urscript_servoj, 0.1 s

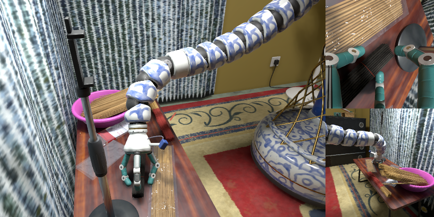R joints -12 21 2 6 38 -24 -15, 915 131 26, 14 60 -79, 93 18 31, 60, tips 0 -39 146, 33 19 146, -33 19 146. Torso joints 122. Camera 964 574 559, -23 -82 -52, -96 28 -1
servoj([-0.2053, 0.3621, 0.0320, 0.1034, 0.6718, -0.4265, -0.2608])
rq_move(147)
set_thumb([0.000, -0.039, 0.146])
set_index([0.033, 0.019, 0.146])
set_middle([-0.033, 0.019, 0.146])
set_torso([0.122])

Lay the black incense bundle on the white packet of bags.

servoj([-0.2058, 0.3633, 0.0310, 0.0996, 0.6686, -0.4222, -0.2669])
rq_move(161)
set_thumb([0.000, -0.035, 0.146])
set_index([0.029, 0.017, 0.146])
set_middle([-0.029, 0.017, 0.146])
